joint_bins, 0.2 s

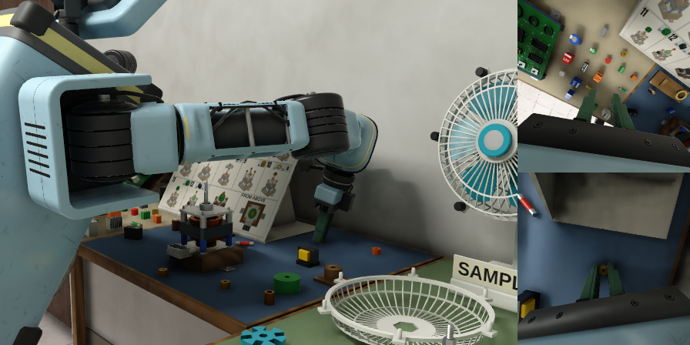R joints 125 19 -109 57 -62 73 99, 636 -127 16, -10 24 -96, 92 40 0, 15. L joints 131 71 -81 124 -77 104 -105, 403 332 171, 0 0 -100, 35 -94 0, 29. Torso joints 342. Base. Camera -301 -998 371, 65 74 -17, 76 -65 1

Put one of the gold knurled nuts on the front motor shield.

131 129 129 129 129 130 129 0 128 128 128 128 128 128 128 66 128 128 128 128
